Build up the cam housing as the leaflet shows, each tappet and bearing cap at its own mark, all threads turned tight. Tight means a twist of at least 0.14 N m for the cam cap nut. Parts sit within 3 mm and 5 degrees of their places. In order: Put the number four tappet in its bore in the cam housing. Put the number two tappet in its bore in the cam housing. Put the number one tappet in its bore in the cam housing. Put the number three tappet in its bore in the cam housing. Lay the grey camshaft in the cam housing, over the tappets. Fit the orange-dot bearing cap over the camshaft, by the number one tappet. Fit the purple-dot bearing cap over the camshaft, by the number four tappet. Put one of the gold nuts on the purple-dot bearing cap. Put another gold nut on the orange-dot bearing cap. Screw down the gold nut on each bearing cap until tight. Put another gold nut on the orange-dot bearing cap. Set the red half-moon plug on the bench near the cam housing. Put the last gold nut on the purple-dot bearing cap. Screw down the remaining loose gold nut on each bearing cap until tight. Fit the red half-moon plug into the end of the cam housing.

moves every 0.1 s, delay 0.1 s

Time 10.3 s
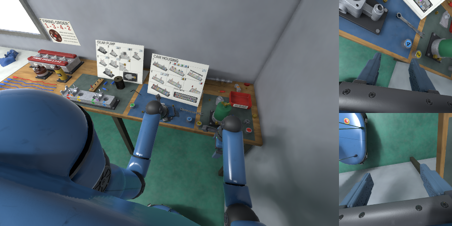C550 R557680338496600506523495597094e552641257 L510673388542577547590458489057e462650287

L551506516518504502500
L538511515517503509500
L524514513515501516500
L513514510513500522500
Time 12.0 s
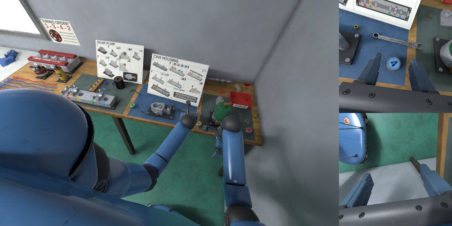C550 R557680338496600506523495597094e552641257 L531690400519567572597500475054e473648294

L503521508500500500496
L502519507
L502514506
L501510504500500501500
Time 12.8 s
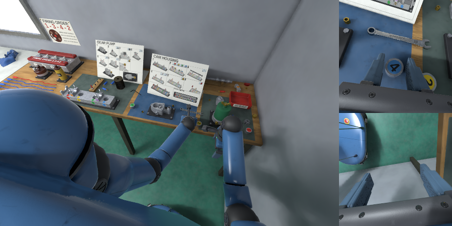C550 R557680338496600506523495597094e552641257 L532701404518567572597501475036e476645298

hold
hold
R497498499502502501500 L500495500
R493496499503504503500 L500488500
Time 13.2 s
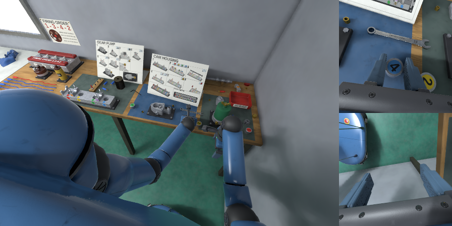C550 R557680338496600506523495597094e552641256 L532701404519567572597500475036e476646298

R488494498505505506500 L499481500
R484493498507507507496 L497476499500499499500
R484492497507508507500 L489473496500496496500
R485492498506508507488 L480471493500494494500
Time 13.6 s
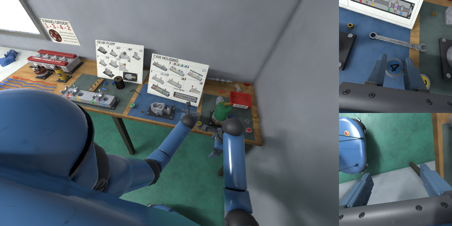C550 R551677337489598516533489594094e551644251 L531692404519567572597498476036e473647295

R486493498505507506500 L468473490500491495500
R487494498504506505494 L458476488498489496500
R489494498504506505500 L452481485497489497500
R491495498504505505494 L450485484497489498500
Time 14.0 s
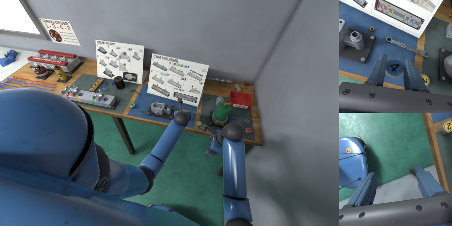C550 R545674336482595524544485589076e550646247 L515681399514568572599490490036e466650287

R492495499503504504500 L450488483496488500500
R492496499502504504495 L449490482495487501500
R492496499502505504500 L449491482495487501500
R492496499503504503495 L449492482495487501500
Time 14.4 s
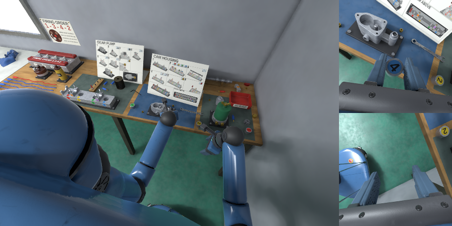C550 R542672336478593530551485585065e550647244 L493676391501572569599490509036e460652279

R492496499503504503500 L449492481495487501500
R492496498502504504496 L448492480496487501500
R492495498502504504500 L448493480496486501500
R493496499502504504500 L449493480495485501500
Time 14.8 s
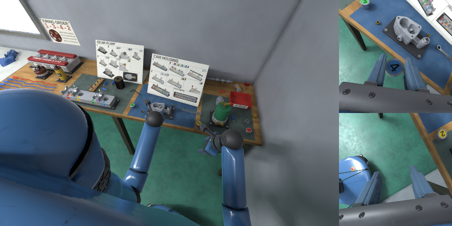C550 R538670335475590535557484581056e549648241 L470672383488577563596491528036e457652272

R493496499502503504500 L449492479495485502500
R493496499502503504500 L449492479496485502500
R492496499502504504500 L449492478497485501500
R492495499502504503500 L449492478497484501500
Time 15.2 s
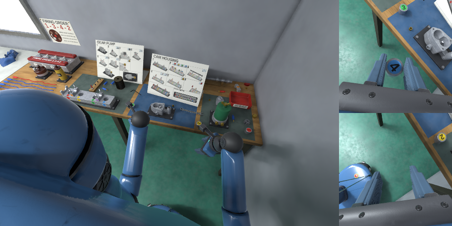C550 R535669335472588539562486577056e549649238 L448669374474580554587495549036e456652268

R492495498502504503500 L449492477497484502500
R493496498502504504500 L450492477497484502500
R493496499502503505500 L450492477498484502500
R492495499502503504500 L450491477499484502500
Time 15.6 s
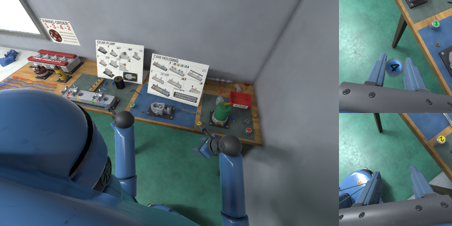C550 R531667335470585544568487572056e548650236 L426665364461582543573499568036e457652267

R492495498502504504500 L450491476499484502500
R492496498502504505500 L450491475500484503500
R492496499502503505500 L451491475500485504500
R492495499502503504500 L451490474500485504500
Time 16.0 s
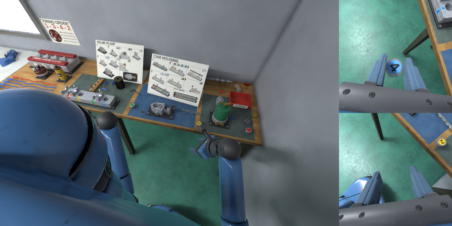C550 R528665334467581548573490568056e548650233 L404661353450580532555501584036e457652269

R492494498502503504500 L451490474501485503500
R492495498501504505500 L451491474501486504500
R491495498501504505500 L451491474501486504500
R491495498502503505500 L452490474501486504500
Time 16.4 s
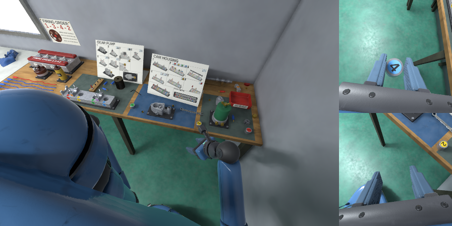C550 R524662333464577552577493564056e547651230 L383657342441577522536501593036e455652272

R491495499502503505500 L452489474501487505500
R492495499501503505500 L454490475501488505500
R493495498501503504500 L459491478501490504500
R494496498501502504500 L466493481501492503500
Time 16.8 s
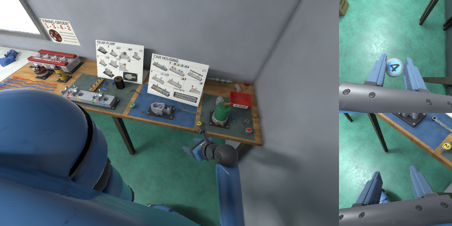C550 R520660333461573556580498560056e547651228 L362653331433573512518501598036e449652277

R495497499501501503500 L476494486501494502500
R497498500501501502500 L484496491500496502500
L492498496
hold
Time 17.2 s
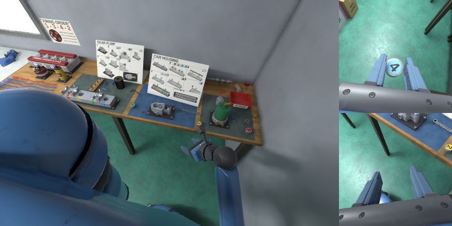C550 R518659333459571557581500558056e547651227 L353651326430571507510500599036e446651279

hold
hold
B502502499
B506506494
L500500500 B512513488
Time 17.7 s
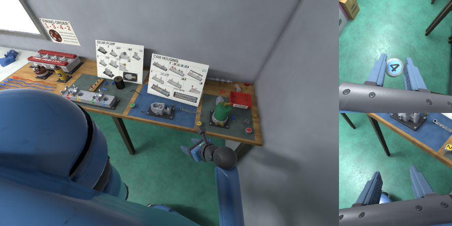C550 R518659333459571557581500558056e547651228 L353651326430571507510500599036e446651281

B519519482
B525525477
B531530472
B535534468
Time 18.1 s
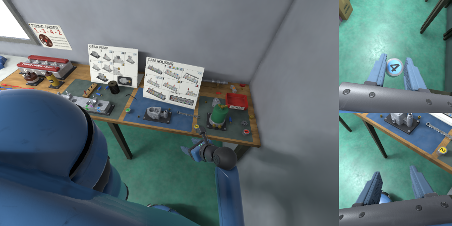C550 R518659333459571558581500558056e547651229 L353651326430571507510500599036e446651283

B538537465
B539538463
B540539462
B539539462
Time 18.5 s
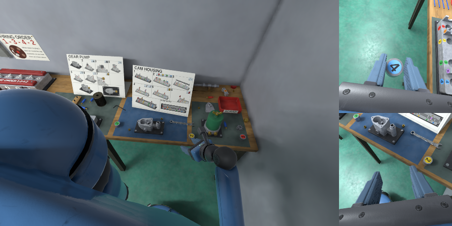C550 R518659333459571557581500558056e547651229 L353651326430571507510500599036e446651283

B538538463
B536535466
B533531470
B528527474
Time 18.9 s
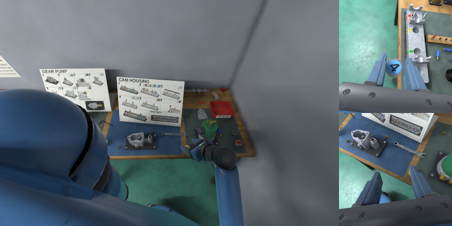C550 R519659332459571557581500558056e547651227 L353651325430571507510501599036e447651281

B522523478
B516517484
B510510490
B504504496
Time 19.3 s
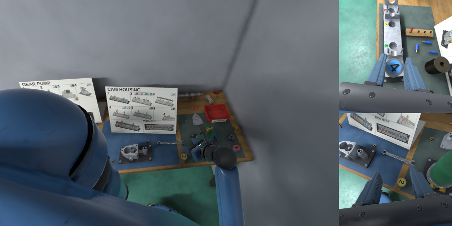C551 R518659332459571557581500558056e547651226 L353651325430571506510501599036e446651278

hold
hold
hold
hold
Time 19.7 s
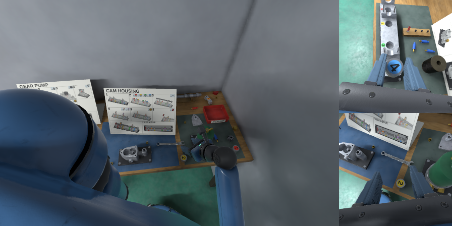C550 R518659333459571557581500558056e547651227 L353651326430571507510500599036e446651279

hold
B500500500
R500504500e500505500 L500504500e500505500
R500511498e500512500 L501511498e500512500
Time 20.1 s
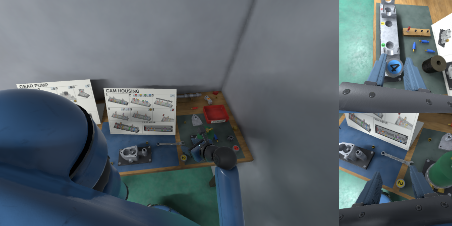C550 R518659332459571557581500558056e547652226 L353651326430571507510501599036e446652278

R501519498e500518499 L501518498e501518499
R500524500e500520498 L500524500e502520499
R500525501e500521498 L500525501e502521499
R500522501e500521500 L500521501e500521500
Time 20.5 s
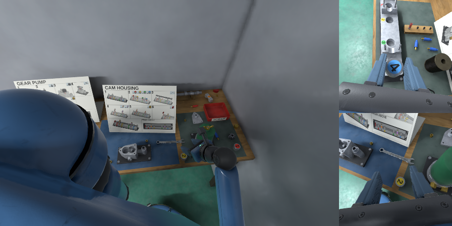C550 R518661333459571557581500558056e547653226 L353652326430571507510500599036e447653278

R500520500e500521500 L500519500e499521500
R500519499e500520500 L500519499e500520500
R500516499e500519501 L500517499e499519501
R500510500e500517503 L500511500e497517502
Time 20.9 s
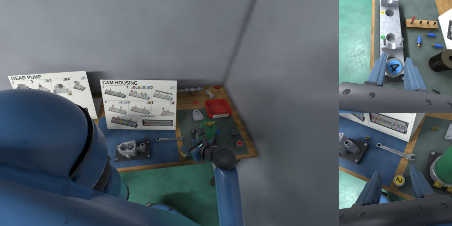C550 R518661332459571557581500558056e547652226 L353652326430571507510500599036e447652278

hold
hold
hold
hold
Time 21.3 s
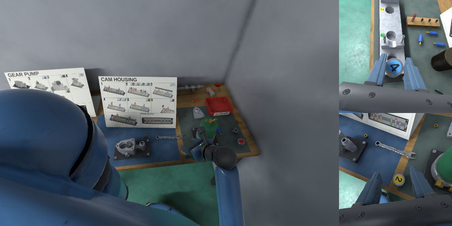C550 R518659333459571557581500558056e547651226 L353651326430571507510500599036e446651279

hold
R502502498 L492499500500500503500
R503505496499500500500 L482499501500500505500
R503509495499499499500 L477503502500500505500
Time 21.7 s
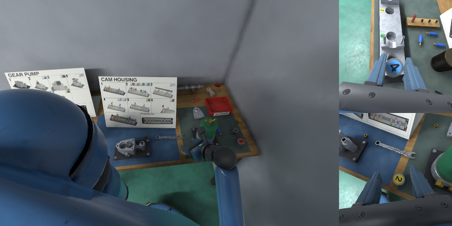C550 R519660332459571557581500558056e547651226 L350651326428569507510501599036e445651279

R503513495 L476508502501500504500
R502514498500500501500 L484514500
R500513502501501501500 L493520500501500499500
R498514504 L499526500
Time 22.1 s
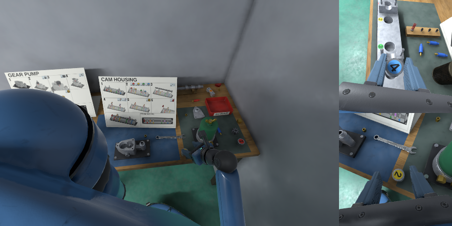C550 R520665331459571557581500559056e548652223 L342656327426566507510500600036e444651280

R496514504 L500530500
R497511504 L501526500
R498507503 L501517500
R499504501 L501508499
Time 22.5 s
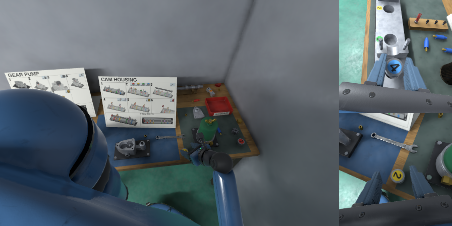C550 R518671333459571557581500558056e547652223 L341667327426567507510500600036e447651277

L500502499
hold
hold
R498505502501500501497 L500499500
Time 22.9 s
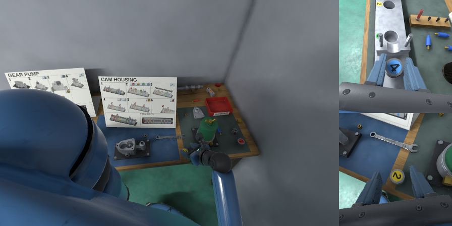C550 R518671333459571557581500558056e547652223 L341669327426567508510500600036e447651277

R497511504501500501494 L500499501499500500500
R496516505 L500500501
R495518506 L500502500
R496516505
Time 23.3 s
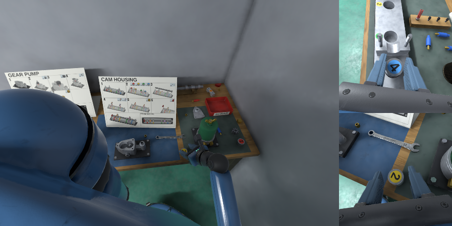C550 R516678335458570558581500558050e547652223 L341669327426567507510500600036e447651277

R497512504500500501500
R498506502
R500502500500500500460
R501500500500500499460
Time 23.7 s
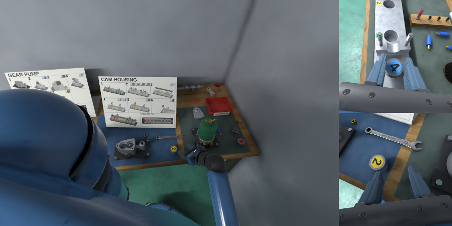C550 R516681336458570558581501558036e547652223 L342669327426567507510501600036e447651277

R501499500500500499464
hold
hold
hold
